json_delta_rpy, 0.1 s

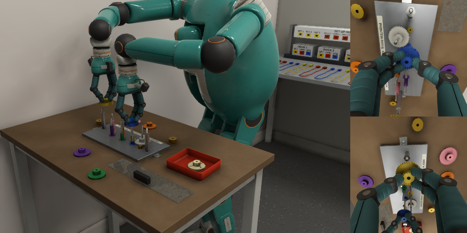R 494 44 137, -1 0 -100, -91 -41 1, 11, tips 0 -16 146, 12 11 147, -12 11 146. L 451 200 105, 0 1 -100, 91 41 0, 10, tips 0 13 145, 12 -14 146, -12 -13 146. Base. Camera 741 1223 506, -38 -86 -35, -92 40 0

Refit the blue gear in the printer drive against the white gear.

{"right": {"grip": 0.00}, "left": {"position": {"x": 0.3, "y": 0.1, "z": -1.2}, "grip": 0.00}}
